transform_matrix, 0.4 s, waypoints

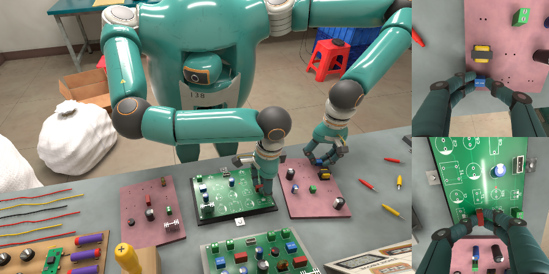R 433 77 40, -6 3 -100, -100 7 7, 6, tips 0 -11 145, 12 10 146, -12 12 146. L 375 286 31, 0 0 -100, -19 -98 0, 14, tips 0 16 145, 12 -16 146, -12 -16 146. Base. Camera 808 -127 594, -73 11 -67, 19 98 -4
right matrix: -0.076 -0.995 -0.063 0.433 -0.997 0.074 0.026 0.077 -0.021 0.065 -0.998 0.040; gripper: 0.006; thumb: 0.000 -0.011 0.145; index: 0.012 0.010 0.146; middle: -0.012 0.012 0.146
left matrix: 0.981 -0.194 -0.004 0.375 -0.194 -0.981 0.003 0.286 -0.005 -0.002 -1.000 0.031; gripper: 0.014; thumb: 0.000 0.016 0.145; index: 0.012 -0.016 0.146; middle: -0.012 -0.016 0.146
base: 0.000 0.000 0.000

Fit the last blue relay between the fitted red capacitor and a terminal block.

right matrix: -0.076 -0.995 -0.062 0.433 -0.997 0.074 0.028 0.077 -0.023 0.064 -0.998 0.042; gripper: 0.000; thumb: 0.000 0.003 0.138; index: 0.012 -0.001 0.142; middle: -0.012 0.001 0.142
left matrix: 0.981 -0.194 -0.002 0.376 -0.194 -0.981 0.003 0.286 -0.003 -0.003 -1.000 0.031; gripper: 0.000; thumb: 0.000 0.000 0.138; index: 0.012 -0.004 0.141; middle: -0.012 -0.004 0.141
